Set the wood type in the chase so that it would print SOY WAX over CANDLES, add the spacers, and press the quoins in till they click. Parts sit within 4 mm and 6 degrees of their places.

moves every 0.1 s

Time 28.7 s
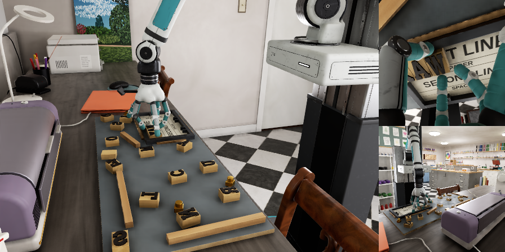C522 R468597497500600500581500558047t500467647i605466636m517523646r481526647l396466636e523449493

R501498501t500500499i506498495l494498495
R501492501t500499500i506498495m502503501l493498495
R500487500i505498496m502502500r499500499l494498496
R498487495500494500500
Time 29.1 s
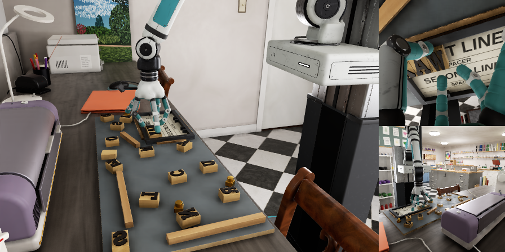C522 R467594497500600500581500559050t500467647i612464630m519526647r481527647l388464630e525447493

R495490490500486500500
R491492484500476500500
R488492478500467500500
R486492474500462500500
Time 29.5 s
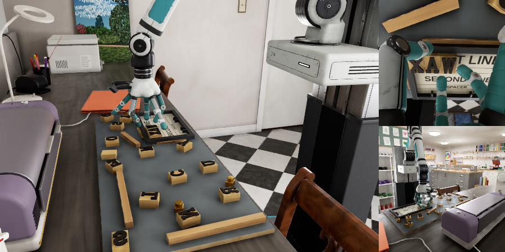C522 R463591489500600500551500586051t500467647i613463629m520527647r480527646l388463630e525447489

R485493472500459500500
R485495472499458500500
R485497472499458500500
R484499472500458500500
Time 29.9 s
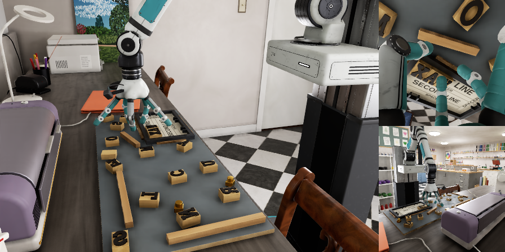C522 R456589477500600500491500600051t500467647i613463629m520527647r480527646l388463630e523449483

R484501472500458500500
R485503472499458500500
R485504472499458500500
R484505472499458501500
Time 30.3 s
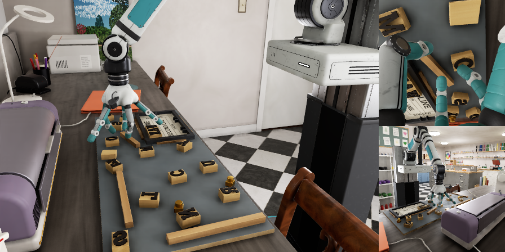C522 R449591464501600500433500574051t500467647i613463629m520527647r480527646l388463630e520455476

R485505472500459501500
R486505474500462501500
R488504479500468500500
R492503485499476500500
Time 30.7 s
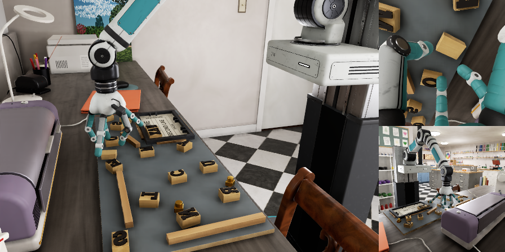C522 R443593454500600500405500531051t500467647i613463629m520527647r480527646l388463630e518462471

R495502491499485500500
R498500496500493501500
hold
hold
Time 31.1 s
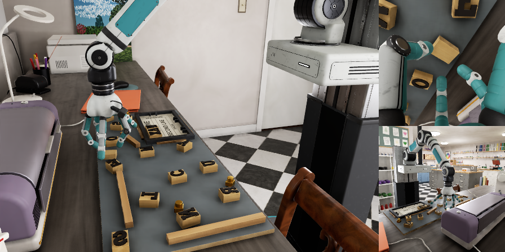C522 R442594452500600500402500521051t500467647i613463629m520527647r480527646l388463630e517464469

R501499501499500500500
hold
hold
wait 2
R501499502
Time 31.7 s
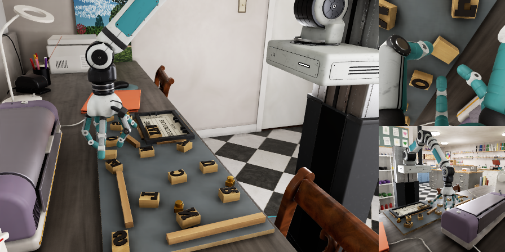C522 R442594452500600500402500521051t500467647i613463629m520527647r480527646l388463630e517464469

hold
hold
hold
R501508501
R501515501t500502500m499499500r501499500
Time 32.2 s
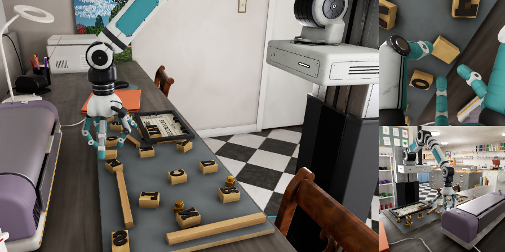C522 R442595452500600500402500521051t500467647i613463629m520527647r480527646l388463630e517465469

R501515501501500499500t500505500m497496500r503497500
R500509501t500505500
Rt500505500m497496500r503496500
R501500501t500502499m499499499r501499499
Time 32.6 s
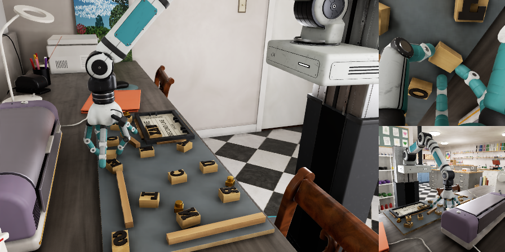C522 R442600452501600501402501521043t500471647i613463629m518524647r483524646l388463630e515469469

Rt500502499i498501502m499499499l502501501
Rt500503499i497501503m498497499r501499500l503501502
R501498501l504501503
R501493501i497501502l504501503
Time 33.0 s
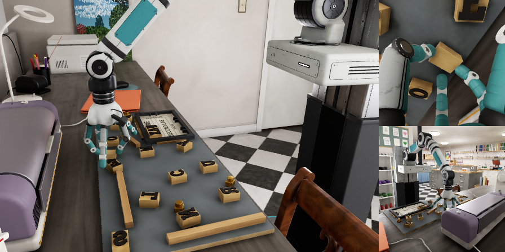C522 R442600452501600501402501521041t500472647i610464632m517524647r484523646l391464632e515469469

R501488501
R501482501
R501478502i497501503l502501502
R504481508499499500500
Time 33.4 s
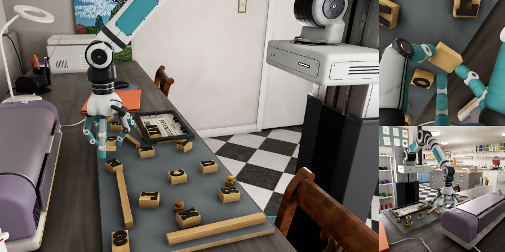C522 R442592452500600500402500521041t500472647i608465634m517524647r484522646l394465634e517464469

R508487517499498500500
R512489529499497500500i500500499m499496499
R516489538499497500500
R520490544499496500500
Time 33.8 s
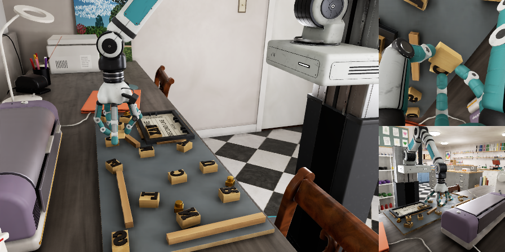C522 R448588465500600499401500516041t500472647i604466637m517524647r484522646l395466635e520456476

R521494547499495500500
R521498548499495499500
R521502548500495499500
R522505548500495500500
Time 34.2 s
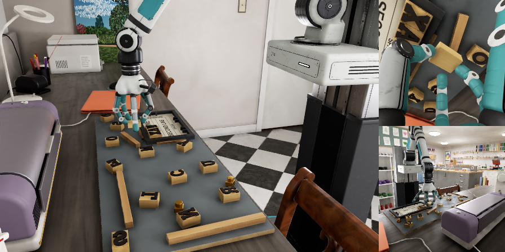C522 R457588486501600498400501508041t500472647i603466637m517524647r484522646l395466635e523449486

R522507547499495500500
R520507543499496499500
R517507537500496499500
R512506527500497500500
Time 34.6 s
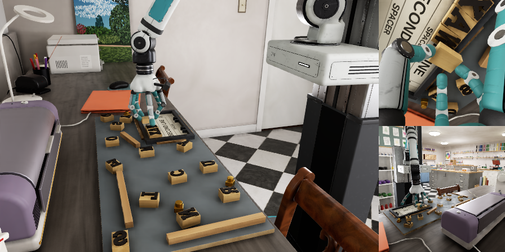C522 R465591503502600496400502502041t500472647i603466637m517524647r484522646l395466635e525447497

R508504517
R504501508
hold
R501499500
hold
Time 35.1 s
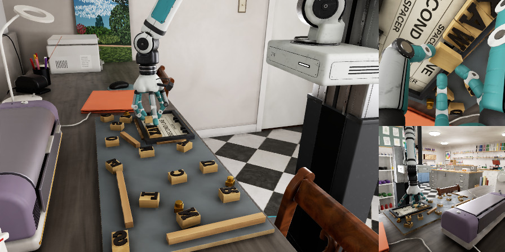C522 R466592506501600496400501502041t500472647i603466637m517524647r484522646l395466635e525448499

hold
hold
hold
R501499499
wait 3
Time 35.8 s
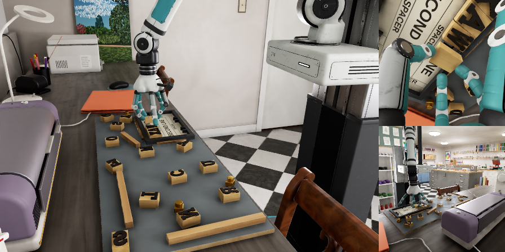C522 R466592506501600496400501502041t500472647i603466637m517524647r484522646l395466635e525447499

R500505501500499500500
R500511501
R500513500
R500511499i504499497m498497499
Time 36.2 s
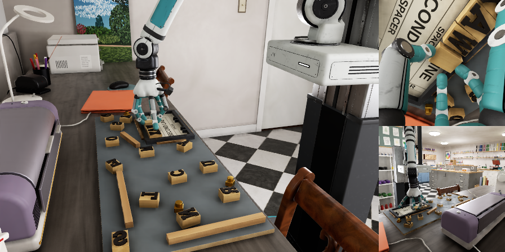C522 R466597506502600496400502501041t500472647i603466637m517524647r484522646l395466635e523450499

R500507498t500501500i501500499m499499500
R501503497t500499500i500500501m500501500
Ri499500501m501501500r499501500
R501500499t500499499i499500501
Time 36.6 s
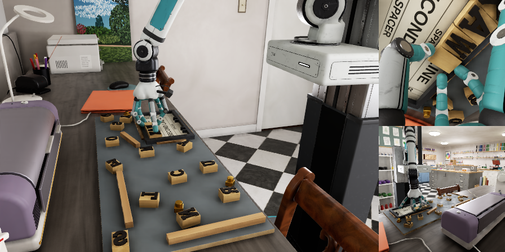C522 R465598505501600496400501501042t500470647i604466637m516524646r484523646l395466635e522452499

Rm503502501r499502500
Rt500497500m504504501r498503500
Rt500497500m505504501
R501500500m506505501
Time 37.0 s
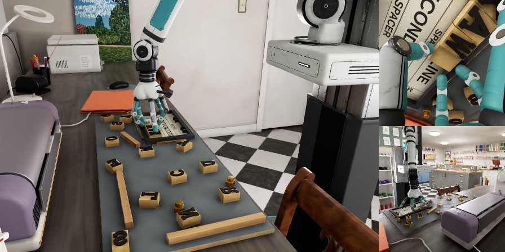C522 R465598505501600496400501501047t500467647i603466638m518526647r482525646l395466635e522452499

R501499500
R501492500t500499500m505505501r498503500
R499485501
R492485505500498500500i504499497m499500500l497499498
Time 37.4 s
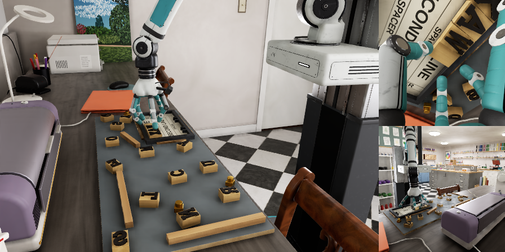C522 R465594505501600496400501500054t500466647i603466638m523530647r481527646l395466635e524450499

R483489511501496500500i506498495m498498499l495498496
R472493518501494500500m497497499l494498495
R462496524501492501500i505499496
R460501526502491501500i504499496l497499497
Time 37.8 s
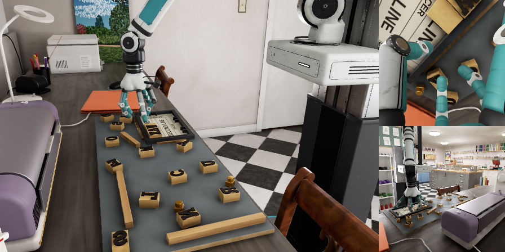C522 R451592514501600498400501490052t500466647i609465633m520528647r480527646l389464631e521455501

R463505524502492501500i504499496
R472505517501494501500i504499496
R482503511501496501500i502499498
R492501506
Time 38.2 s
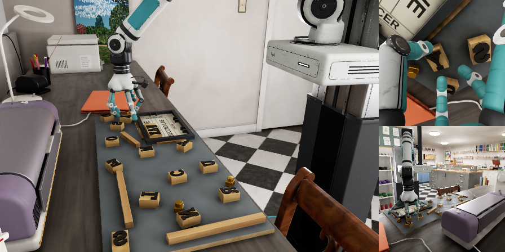C522 R440594520501600500402501482052t500466647i609465633m520528646r480528646l388464629e516465505

Ri502499498
R501499500500500501500i504499496
hold
hold
